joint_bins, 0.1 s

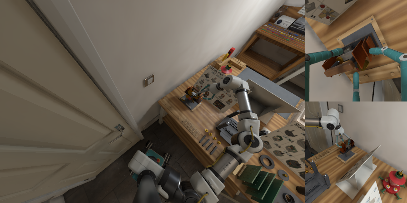R joints 107 24 -103 48 -62 78 11, 755 -69 205, 11 32 -94, -97 -16 -17, 70, tips 0 -41 200, 36 20 200, -36 21 200. Torso joints 288. Base. Camera 109 29 994, 39 26 -88, 54 -84 -1

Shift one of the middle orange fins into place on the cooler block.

128 127 128 127 128 128 128 101 128 128 128 128 128 128 128 128 128 128 128 128 128
